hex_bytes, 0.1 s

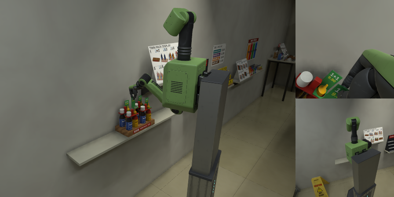R -101 573 1507, -5 98 20, -64 -19 75, 0, tips 15 38 123, 17 51 125, 6 45 63, -10 43 55. Base. Camera 844, 1 36 93, 100 -2 0

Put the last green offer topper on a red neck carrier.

8087F48497FF8027F2FF6800800800800800800800800800800800800800800800
